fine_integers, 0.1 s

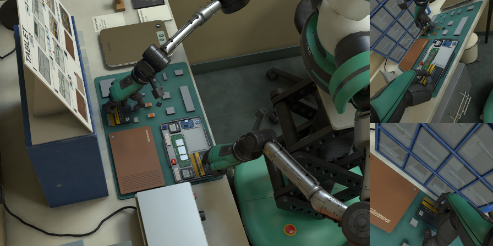R 611 -96 16, 1 1 -100, 100 9 1, 34, tips 15 13 110, 15 81 110, 6 43 74, -10 40 66, -21 39 60. L 358 153 29, -11 5 -99, -90 42 13, 0, tips 32 -78 94, 28 -109 122, 5 -41 64, -10 -38 59, -22 -37 55. Base. Camera 604 914 1370, -10 -57 -82, -99 15 1
61122,-9584,1623,21150,23218,155,3374,1514,1345,10952,1518,8115,10968,645,4323,7375,-976,4036,6595,-2102,3874,5984,35762,15268,2933,16458,-25901,-1628,0,3244,-7836,9439,2836,-10904,12176,542,-4053,6406,-973,-3766,5888,-2202,-3747,5472,0,0,0

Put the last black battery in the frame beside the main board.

61514,-9539,2087,21195,23267,-6,3273,1522,1336,10953,1499,7926,11007,645,4408,7322,-980,4045,6523,-2077,3866,5988,35782,15332,2653,16438,-25820,-1852,0,3238,-7839,9444,2849,-11021,12141,538,-4069,6383,-1023,-3706,5904,-2117,-3711,5478,6,-11,-4
